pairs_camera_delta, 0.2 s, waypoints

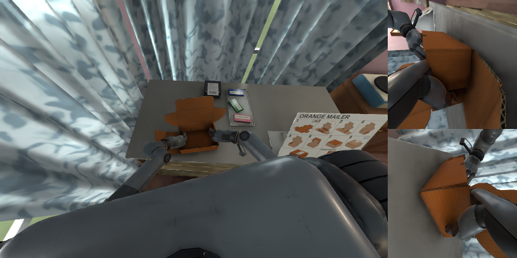R 125 30 783, -21 -23 95, -98 2 -21, 6, tips 16 35 123, 24 56 124, 6 59 125, -14 62 122. L -85 46 787, 0 -36 93, -100 0 0, 0, tips 14 -40 122, 24 -54 125, 6 -53 123, -13 -51 120. Base. Head -14 62. Camera 1528, 0 -47 -88

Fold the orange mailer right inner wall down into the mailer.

R: position x=+6 y=-6 z=+1 rotation rx=+0.7 ry=-0.3 rz=-0.3 grip=-6 thumb thumb_x=+1 thumb_y=+7 thumb_z=-2 index index_x=+0 index_y=-5 index_z=-1 middle middle_x=+0 middle_y=-3 middle_z=-1 ring ring_x=+0 ring_y=-3 ring_z=-1 | L: position x=+0 y=+9 z=+10 rotation rx=+0.2 ry=+0.3 rz=+1.4 grip=+1 thumb thumb_x=+8 thumb_y=-36 thumb_z=-21 index index_x=-2 index_y=+25 index_z=-13 middle middle_x=+0 middle_y=+9 middle_z=-5 ring ring_x=+0 ring_y=+3 ring_z=-1 | base forward=+0 left=+0 turn_left=+0.0
